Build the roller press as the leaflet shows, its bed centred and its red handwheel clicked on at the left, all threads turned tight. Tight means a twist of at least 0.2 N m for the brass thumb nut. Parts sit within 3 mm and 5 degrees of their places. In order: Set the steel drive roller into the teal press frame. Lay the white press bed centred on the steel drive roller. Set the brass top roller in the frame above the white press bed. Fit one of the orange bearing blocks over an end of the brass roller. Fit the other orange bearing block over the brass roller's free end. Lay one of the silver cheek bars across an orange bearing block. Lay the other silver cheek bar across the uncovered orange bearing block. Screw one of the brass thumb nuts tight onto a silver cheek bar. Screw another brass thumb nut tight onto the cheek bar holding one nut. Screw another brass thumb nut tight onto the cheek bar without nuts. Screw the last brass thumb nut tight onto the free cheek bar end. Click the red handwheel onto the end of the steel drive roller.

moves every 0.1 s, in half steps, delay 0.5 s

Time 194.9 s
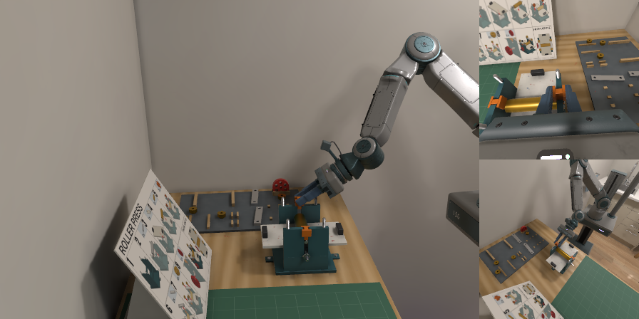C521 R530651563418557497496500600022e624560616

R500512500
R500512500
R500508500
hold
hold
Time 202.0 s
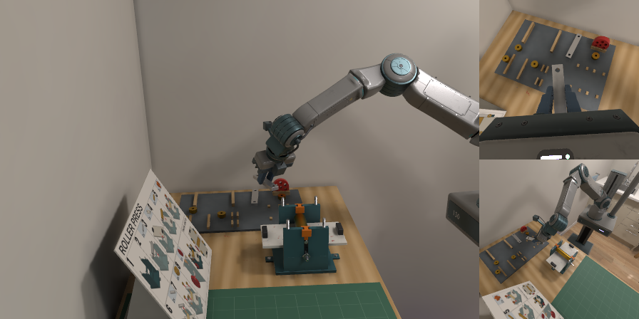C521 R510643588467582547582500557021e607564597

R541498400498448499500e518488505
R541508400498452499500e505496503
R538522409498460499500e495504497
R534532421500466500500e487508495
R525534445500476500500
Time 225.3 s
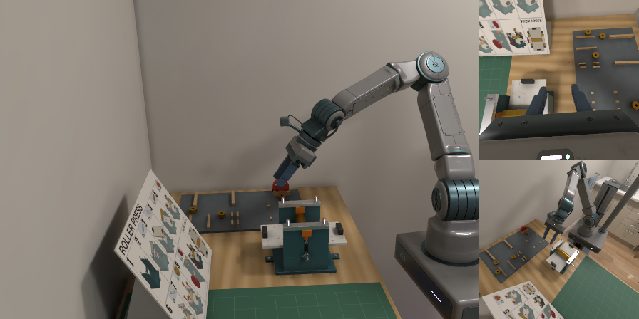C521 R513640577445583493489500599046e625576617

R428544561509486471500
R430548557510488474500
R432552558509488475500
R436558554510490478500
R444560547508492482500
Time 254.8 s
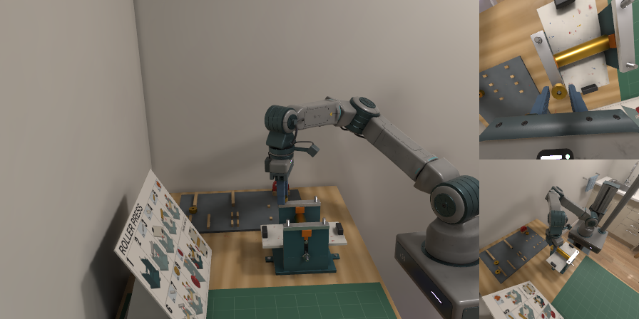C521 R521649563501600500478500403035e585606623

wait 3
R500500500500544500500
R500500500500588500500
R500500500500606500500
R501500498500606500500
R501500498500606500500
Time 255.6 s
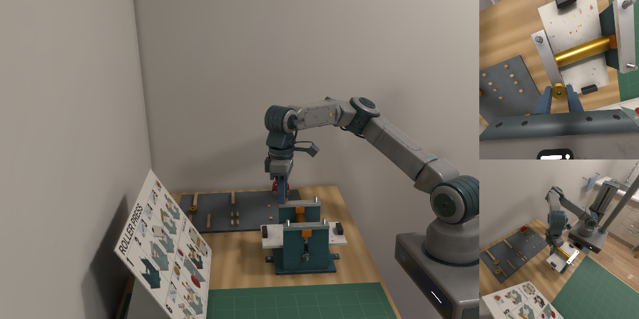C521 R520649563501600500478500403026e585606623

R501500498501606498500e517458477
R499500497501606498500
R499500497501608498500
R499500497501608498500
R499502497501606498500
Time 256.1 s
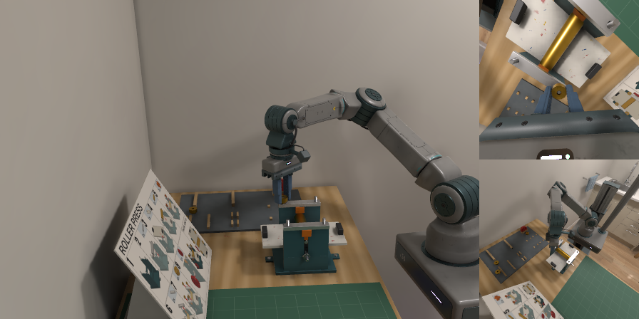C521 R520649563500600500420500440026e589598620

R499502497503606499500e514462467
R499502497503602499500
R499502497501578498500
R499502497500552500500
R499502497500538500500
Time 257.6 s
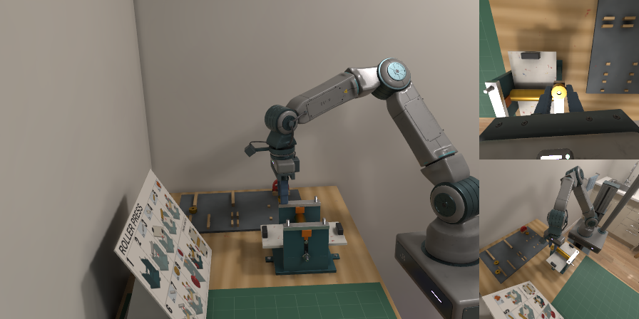C521 R521649564500600500496500600026e599573600

R499502497503606499500e498498495
R499502497501606498500e498498495
R499502497501600498500e496500498
R499502497501564498500
R499502497501524498510
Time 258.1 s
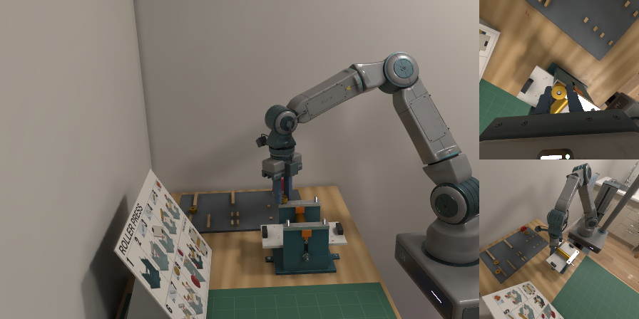C521 R521649563500600500580500560026e601568592

R499502497500502500509
R500502500500492500500
R501500503498454499500
R500500500498414499500e490522538
R499500502500394500500
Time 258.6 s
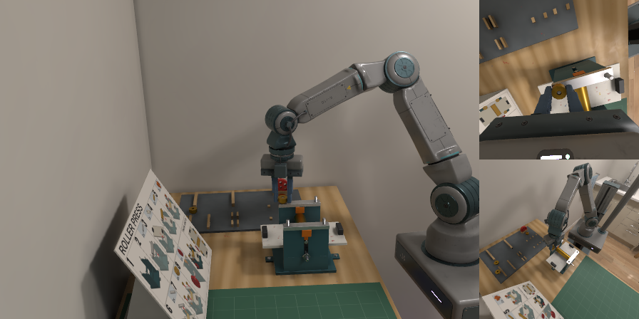C521 R520649563500600500597500477031e601567590

R502500501500390500500
R501500498500390500500e487534548
R500500500497392501500
R499500502497392501500
R500500500500390500500
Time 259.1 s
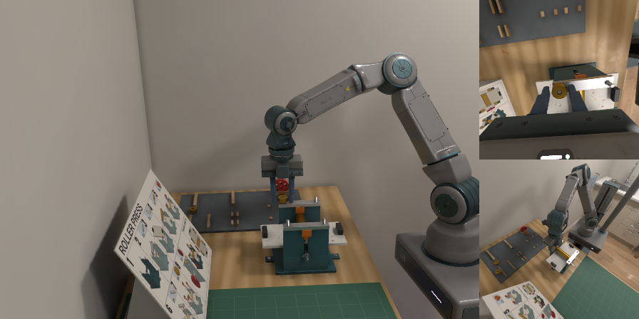C521 R520650563500600500600500509035e600570594

R500500500500390500500e480544541
R500500500500392500500
R499500502497392501500
R500500500497390501500
R500500500500390500500e479550530
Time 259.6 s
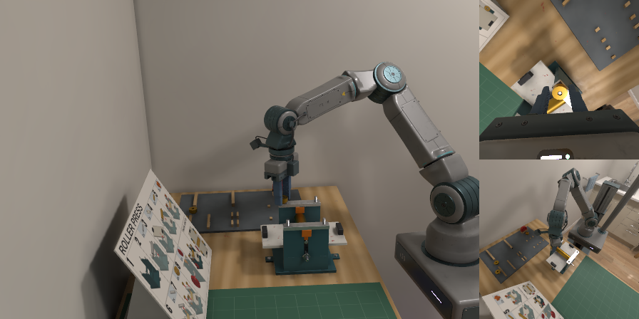C521 R520650563500600500546500589035e597578606

R502500501500390500500
R500500500500390500500
R500500500500392500500
R500500500500392500500e477546517
R500500500500390500500
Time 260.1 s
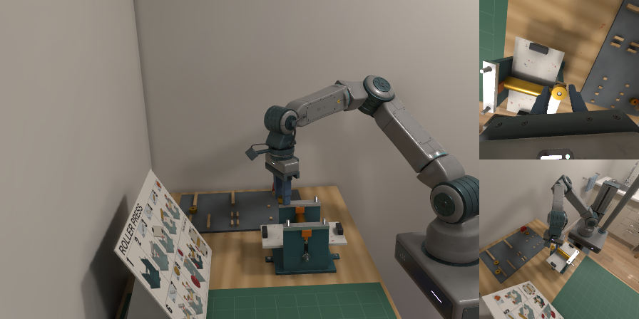C521 R520650563500600499449501586035e592590616

R499500502498390499500
R500500500498390499500e494514503
R500500500500392500500
R503500499500392500500e500498500
R501500498500390500500e504492497
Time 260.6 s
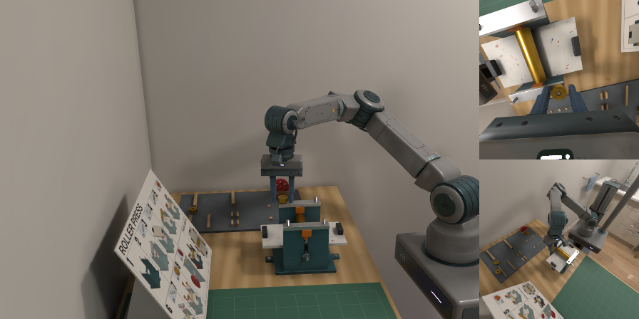C521 R520650563500600500400500503035e587602621

R500500500500390500500e503496499
R500500500500390500500
R499500502498398499500
R500500500498436499500
R500500500500476500500
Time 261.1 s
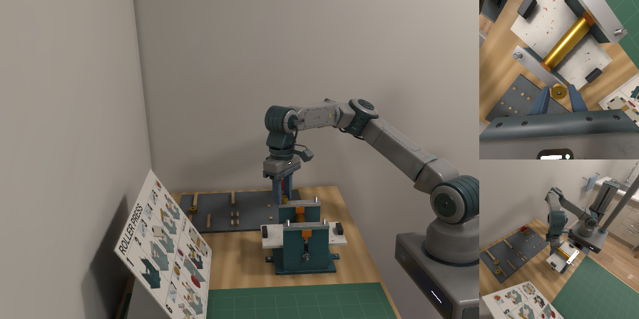C521 R520650563501600500452500412035e584607623

hold
R500500500
R500500500500500500480
hold
hold
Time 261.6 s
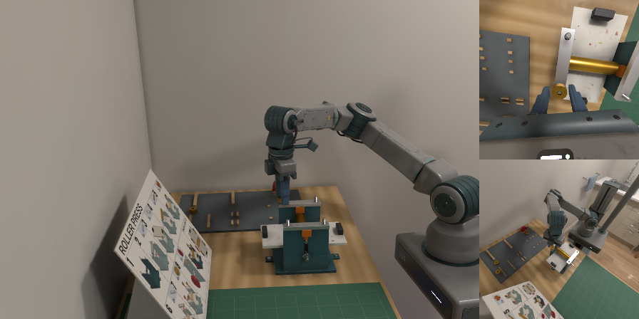C521 R520650563501600500527499404035e582611624

hold
hold
hold
R500500500500546500500
R500500500500590500500
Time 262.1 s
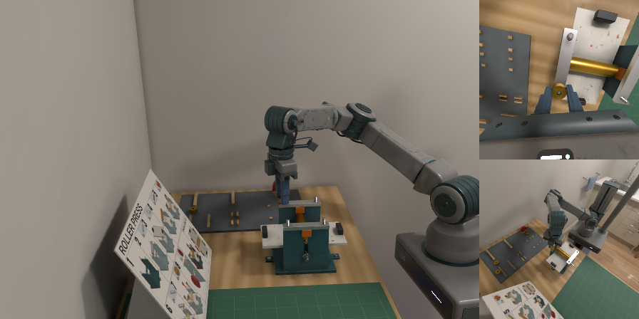C521 R520650563501600500530500404026e582611624

R500500500500610500500e518462492
R500500500502610501500
R500500500503610499500
R500500500501612498500
R501500498501612498500e520458481
R501500498503610499500
R501500498503610499500
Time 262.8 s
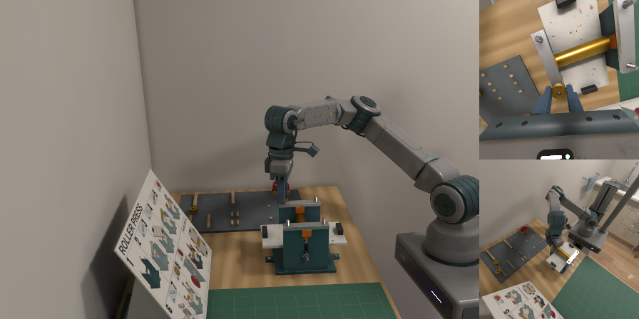C521 R520650563500600500459500409026e586603622

R499500497501610498500
R499502497501610498500
R499502497501610498500
R499502497501612498500e517460466
R499502497501612498500
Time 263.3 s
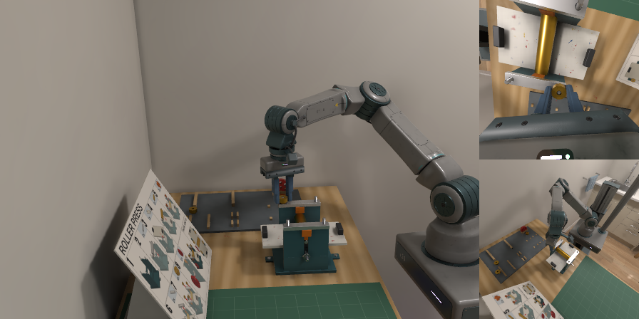C521 R520650563500600500403500477026e591594618

R499502497501610498500
R499502497503610499500
R499502497503610499500
R499502497503610499500
R499502497503610499500e509474459
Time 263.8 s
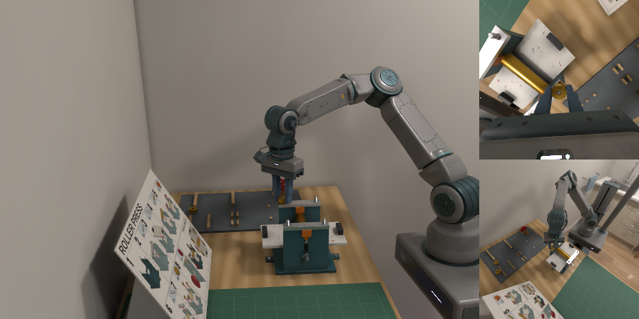C521 R521650564500600500430501571026e596581609

R499504497503610499500
R499502497501610498500e505484471
R499502497501610498500e502492483
R499502497503610499500e499498493
R499502497503606499500e496502503
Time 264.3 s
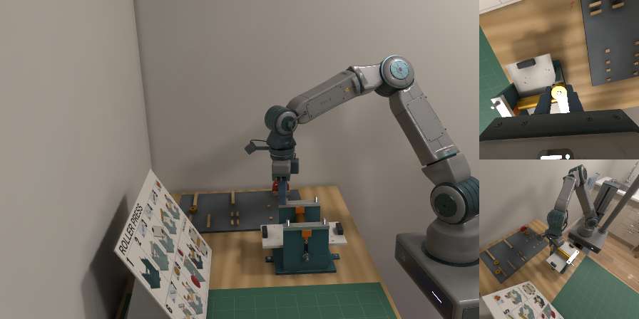C521 R521650564500600500533500594026e600570595

R499502497501576498500
R499502497501542498500e496502500
R499502497501526498500e496506507
R499502497500522500500e495508513
R499502497498522499500
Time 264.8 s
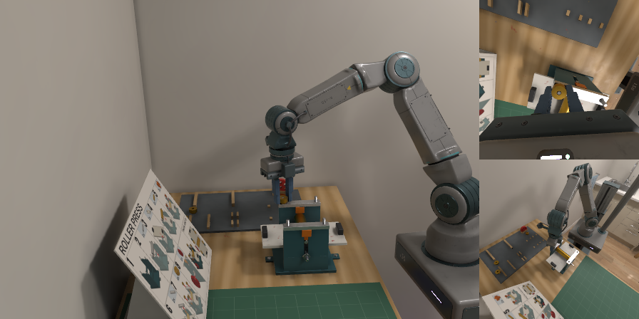C521 R521650563500600500595500531026e601568591

R499502497498522499500
R499502497501524498500
R499502497501522498500
R499502497500514500500
hold
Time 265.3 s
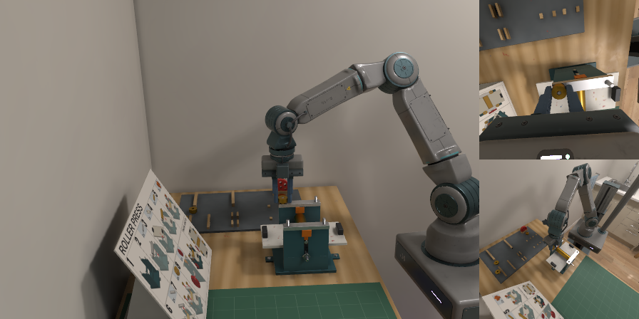C521 R520650563500600500600500492026e601568592

hold
R500500500500500500500
hold
hold
hold
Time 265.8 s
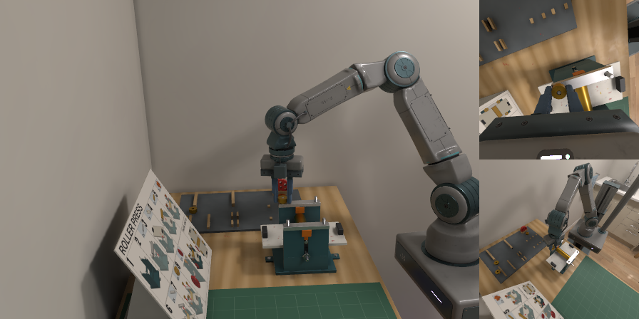C521 R520650563500600500598500478026e601567590

R500500500500500500511
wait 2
R500494500
R500488500e500504509
R500478500498502499500e500506516
R500474500e500504512
R500480500e503500504
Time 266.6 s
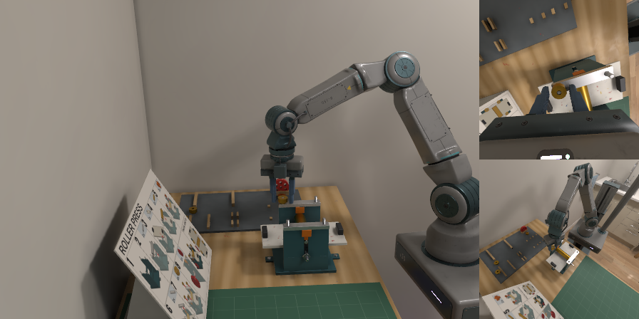C521 R520650563500600500598500478037e601567590

hold
R500498500
hold
hold
R500496512500490500500
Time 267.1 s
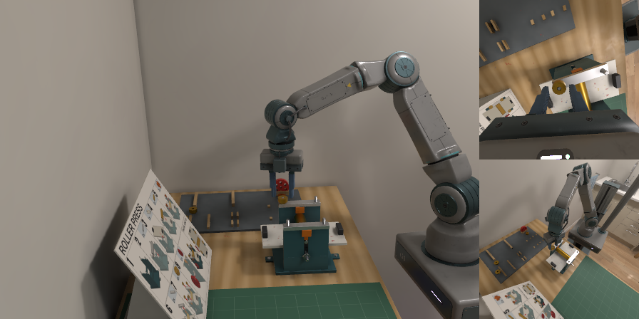C521 R520645563500600499597500477037e602568592

R502490529500476500509
R505486557500452500500
R505486583500430500500
R503494598500412500500e518532571
R503504598499404502500e516542579
R506514590499400502500e513546576
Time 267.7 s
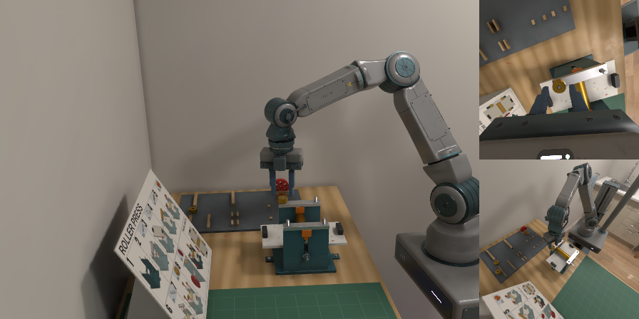C521 R520644565500600500598500483037e603568593

R506518581500398500500e512550570
R504522575500396500500e507552566
R503524570500398500500e507554563
R504526568500398500500e507556558
R505530566500398500500e509560555
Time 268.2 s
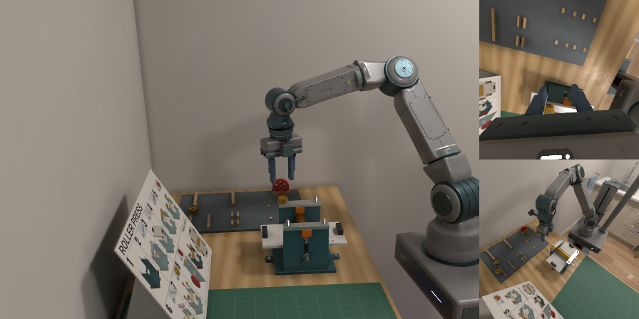C521 R521642585500600500590500544046e607574607

R504534568499398502500
R503536570499398502500
R503540573500398500500
R505546578500398500500
R505550583500404500500e510568540
